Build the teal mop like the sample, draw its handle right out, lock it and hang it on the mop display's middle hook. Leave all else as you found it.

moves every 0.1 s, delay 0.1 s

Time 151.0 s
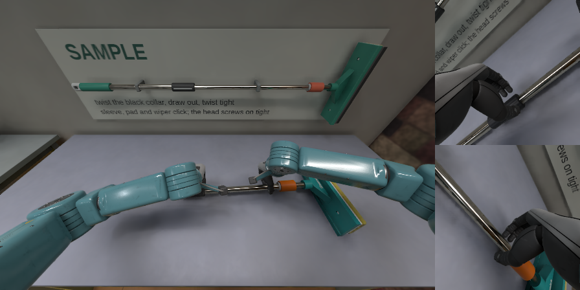C541 R547619328523595478495524597031t515525624i521569625m504570625e605561285 L487613324504600501506501400027t516473624i521431625m504429625e416584286 E500541

R507501501500502500500t500509498i500493498m500496499 L514505502505501500500t500491498i500506499m500504499
R508501501t501517495i500488497m500493498 L515508502505502500500t499505502i500498501m500501501e510501502
R508501501500501499500t500502500i500497500m500496500 L512511502504501501500t500506501
R507501501500501499500t499494501i500504501m500497501 L508513502m500499501
R505501501t500504499i499497499m500500501 L504515502501500500500t500501500i500501500m500501500
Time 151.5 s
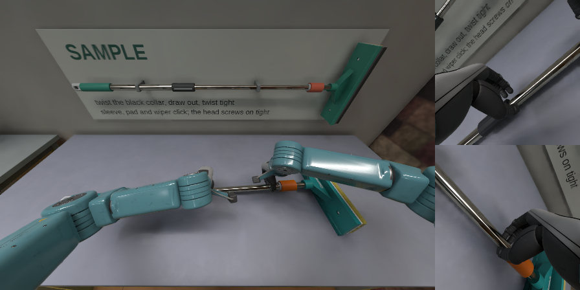C541 R551619328523595477497524597020t516530624i521565625m504565625e607561283 L493618325503600508504508400028t515474624i521431626m504431625e421586287 E500541

R502500500t502521493i499487495m500495497 L501512501m500501500
Rt504535485i499477491m501489495 L500508500t501488498i500508498m500504499
Rt504534484i499477491m501488495 Lt500498500i500503500m500503500
Rt504533484i499477490 Lt500492498i500506499m500504499
Rt504534483i500476490m500488495 Lt501483494i500512496m500506498
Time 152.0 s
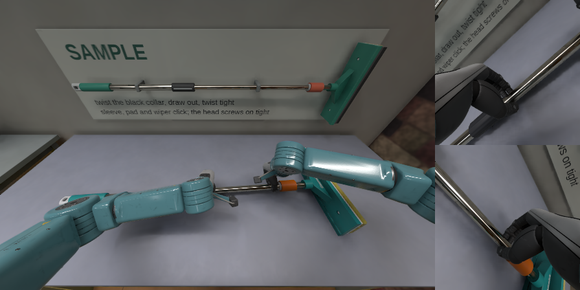C541 R551620328523595477497524597015t516533623i519562624m505563624e607561283 L493622325503600509504509400020t516470624i521435625m504434625e420587285 E500541

Lt501485495i500511496m500505498
R501499501500501500500 Lt501487496i499510497
Lt501489497i499509498
Lt501491498i499508498m500503499
Lt501493498i500507498
Lt500495499i500505499m500501500
L499500500t500498500i500502499
R502500501 L498500500t500499500m500500501
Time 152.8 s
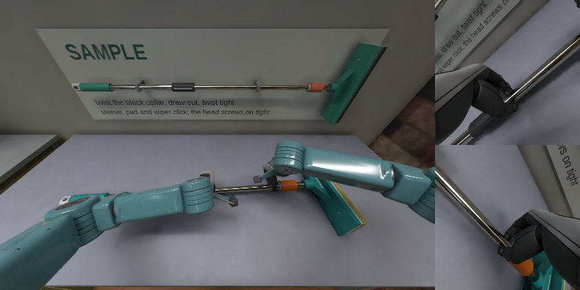C541 R551620328523595477498524597015t515533623i519562624m504563624e607561283 L493622325504600509504509400017t515468624i521436625m504436625e420587285 E500541

R503500501 L497500500t500501500i500501499
R505500501 L494501500t500499500
R508500501e505495497 L492501500t499500500
R511500501 L489501500i500502500m499500499
R513500501 L486502500m499500499
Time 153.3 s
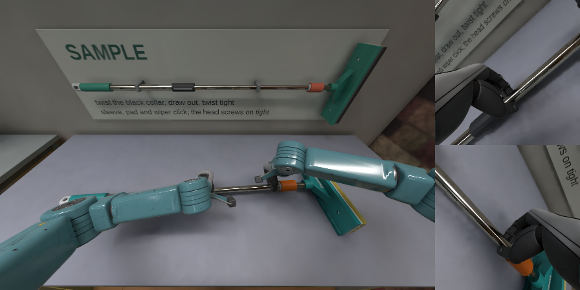C541 R552620328522595477497524597015t517533623i519562624m504563624e608561283 L492622325505599509503509400019t515469624i521435625m505435626e419587285 E500541

R513501501 L484502500i500502500
R514501501 L483502501
R515501502 L483502502
R516501502 L484502502t500502501i500501500m498501500
hold
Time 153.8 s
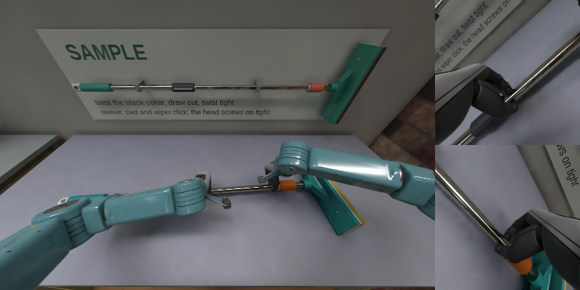C541 R553620328521595477494524597014t522534623i519562624m505563624e610560281 L491622324506599509501509400021t515470624i521434626m508433626e416587284 E500541

L485503503i500503499m496503499
L485503503500496503500
Li499504499m495504499
Li499504499m495505498
Li499505499m495505498
L484503503m495505498
R516501501 L483503503i500505499m495506498
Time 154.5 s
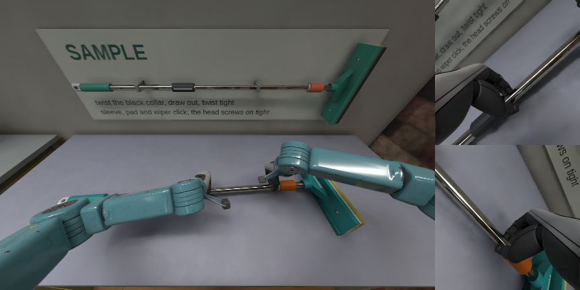C541 R553620328521595477494524597014t522534623i519562624m506563624e610560281 L491622324507599509500509400022t515471625i521434626m507434626e415587283 E500541

R517501501 L482503503i500505499
R518501502 L481503503i500505499m495505498
R500500500500500500500 L500500500500500500500m495504497
Lm494504497
hold
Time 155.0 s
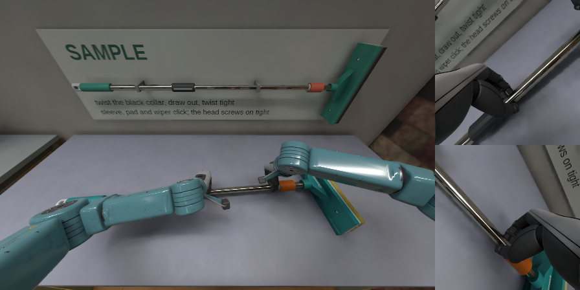C541 R552620328520595478492524597014t520533623i518562624m505563624e610560281 L492622324508599509498509400019t515471625i521437625m502438624e415587283 E500541

Lm498502499
Lt501499499i501502499m499501499
Rt500531485i502479491m500490496 Li501501499m499500500
Rt499528488i502481493m500491497 Lm500499500
Rt499526489i500482493m500492497
Rt499525490i498483494 Li500500501m500498501
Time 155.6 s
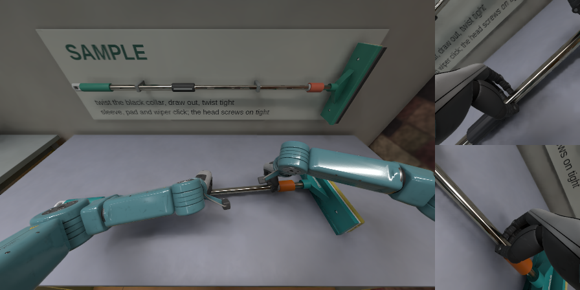C541 R552620328520595478493524597014t521533623i522562625m505563624e610560281 L492622324508599509498509400019t515472624i522437625m501438624e415588283 E500541

Rt499524491i499484494m500493498 Lt500498500m500498501
Rt499523491 Li499500500m500497501
Lm500497501
R505500501t499522491i499485494 L495500501i499500500m501497501
R522500502500503498500 L478501501500496502500
R545501504500505496500 L456503502500492504500m501497501e471493490
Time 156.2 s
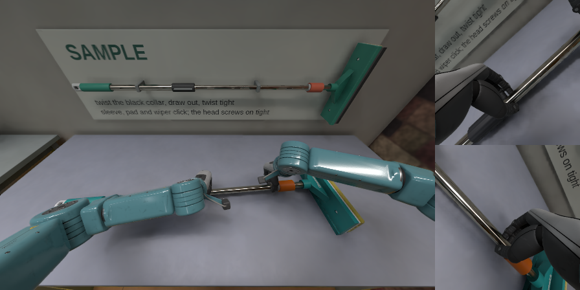C541 R552620328520595478493524597015t521533623i522562625m505563624e610560281 L491622324508599509499509400019t516471624i521436625m503437625e415588283 E500541

R566501505500506494500t497521492m499494498 L435504503500491506500t499500500e455488483
R493500499500499501500 L507499499500501499500m497502499e505502501
Lt500501500i500505498
Li500505498m497503499
hold
